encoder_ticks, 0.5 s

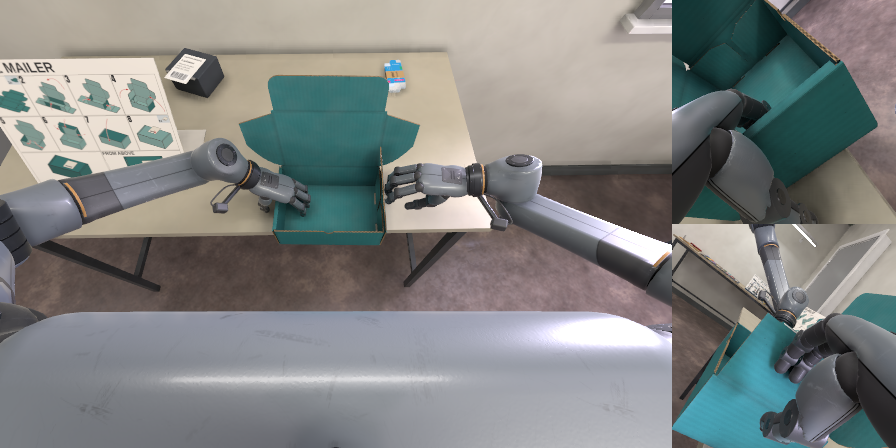R joints 11 66 -49 95 -30 49 64, 422 -144 924, 7 56 -83, 9 82 56, 41, tips 17 19 123, 26 76 125, 6 77 124, -15 77 121. L joints 37 57 -71 83 -69 41 96, 457 132 819, 4 0 -100, 0 100 0, 78, tips 17 1 124, 28 -94 124, 6 -94 124, -17 -94 121. Torso joints 752. Base. Head 0 65. Camera 108 0 1484, 42 0 -91, 0 -100 0
2170,2796,1493,3132,1706,2611,2777,41,17,19,123,26,76,125,6,77,124,-15,77,121,2468,2695,1239,2992,1262,2514,3141,78,17,1,124,28,-94,124,6,-94,124,-17,-94,121,752,0,0,2048,2047,2792

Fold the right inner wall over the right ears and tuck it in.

2306,2734,1393,3079,1613,2600,2861,44,17,16,123,26,78,125,6,78,124,-16,77,121,2480,2683,1220,2977,1238,2512,3161,82,17,1,124,28,-91,125,6,-103,126,-16,-94,121,751,0,0,2048,2047,2792
